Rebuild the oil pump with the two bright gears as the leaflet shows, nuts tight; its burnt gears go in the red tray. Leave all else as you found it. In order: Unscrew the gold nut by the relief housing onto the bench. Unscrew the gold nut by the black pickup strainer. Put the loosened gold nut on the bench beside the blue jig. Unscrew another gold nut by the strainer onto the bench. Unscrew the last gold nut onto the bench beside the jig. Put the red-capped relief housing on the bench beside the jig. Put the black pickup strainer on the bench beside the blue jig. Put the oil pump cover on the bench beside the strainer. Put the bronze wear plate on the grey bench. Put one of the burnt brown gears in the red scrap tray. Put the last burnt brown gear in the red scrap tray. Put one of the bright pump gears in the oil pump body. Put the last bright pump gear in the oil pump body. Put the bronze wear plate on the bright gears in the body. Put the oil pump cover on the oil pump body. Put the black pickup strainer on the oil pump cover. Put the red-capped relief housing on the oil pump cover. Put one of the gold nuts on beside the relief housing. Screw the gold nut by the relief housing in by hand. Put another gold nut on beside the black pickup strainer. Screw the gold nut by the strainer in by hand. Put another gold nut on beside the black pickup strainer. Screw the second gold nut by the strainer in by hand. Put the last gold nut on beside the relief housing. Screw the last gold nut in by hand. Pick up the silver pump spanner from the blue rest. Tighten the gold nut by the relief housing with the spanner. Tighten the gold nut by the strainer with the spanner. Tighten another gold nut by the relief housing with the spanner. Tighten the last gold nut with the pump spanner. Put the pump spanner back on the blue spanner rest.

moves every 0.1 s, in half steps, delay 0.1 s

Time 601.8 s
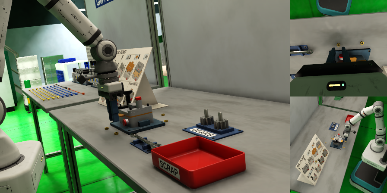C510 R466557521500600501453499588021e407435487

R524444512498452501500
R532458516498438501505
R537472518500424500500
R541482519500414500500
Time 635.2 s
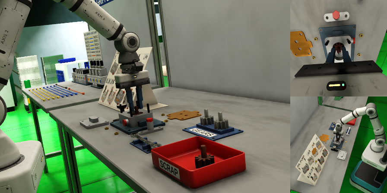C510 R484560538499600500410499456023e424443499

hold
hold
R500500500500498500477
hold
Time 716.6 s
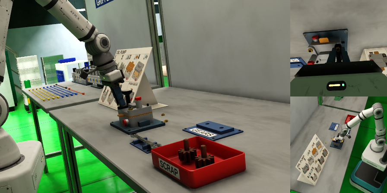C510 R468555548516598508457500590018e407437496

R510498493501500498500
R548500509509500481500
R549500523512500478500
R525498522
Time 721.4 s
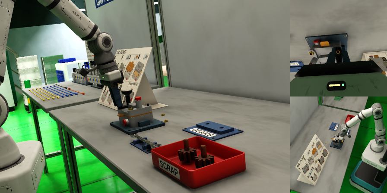C510 R466556548512599506457499590017e408437496

R511500482
R528500504
R523500522
R517498528
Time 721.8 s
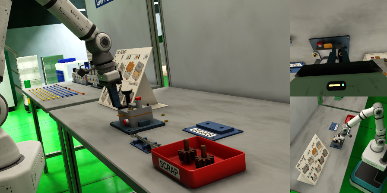C510 R467556546511599506457500590017e410438497

R496500514
R468498499
R469498488
R487498479
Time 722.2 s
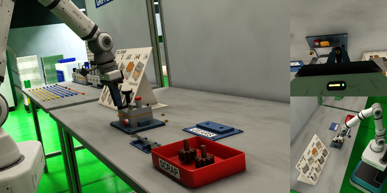C510 R466556548512599506457500590017e408437496

R511500482
R526500505
R525500520504500493503
R521498523512500476500
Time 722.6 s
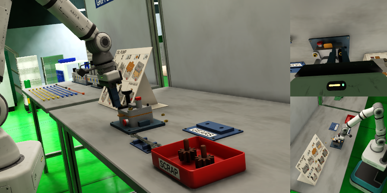C510 R468555547512599506457499590018e409437496

R509498510512500476500
hold
R499498502
hold
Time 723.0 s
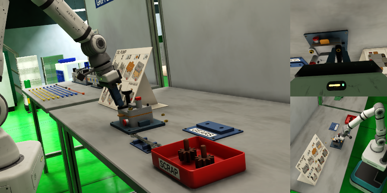C510 R470555549524596512457499590020e406436495

hold
hold
hold
R481502493493500512497
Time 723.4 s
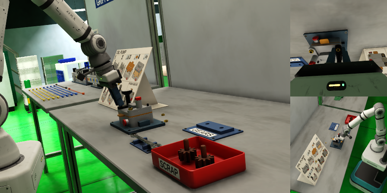C510 R470555549524596512457499590020e406436495

R465504487488500524500
R478502482491500519500
R500502479497500509500
R520500496
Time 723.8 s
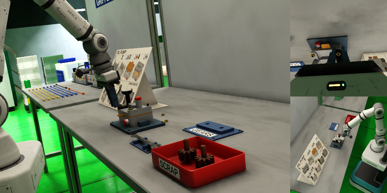C510 R466555546513599507457500590017e407437495

R526500517
R518500526
R511498524
R485502506
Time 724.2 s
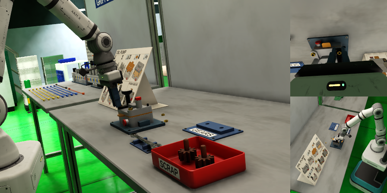C510 R469555549511599506456499590017e410438497

R467500493
R476500482
R498498478
R521500494
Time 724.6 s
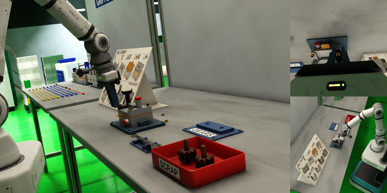C510 R465555546512599506457500590017e407437495

R528500517
R518500526
R511498522
R483500505
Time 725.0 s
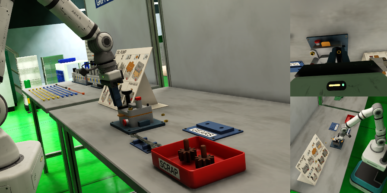C510 R469555549511599506457499590017e410438498

R465498494
R473498481
R495498476
R521500494
